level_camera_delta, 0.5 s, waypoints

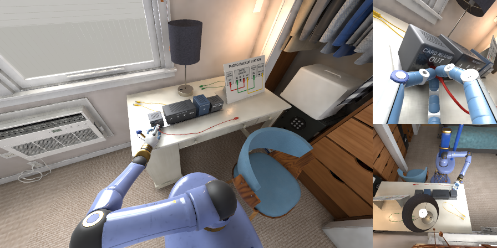R -185 607 508, 20 4 98, 98 -4 -19, 3, tips 0 -7 141, 10 3 143, -10 4 142. Base. Camera 655, 0 75 66, 100 0 0

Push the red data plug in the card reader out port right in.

R511499480489501531513t500489504i505505503m495505503 B500500500
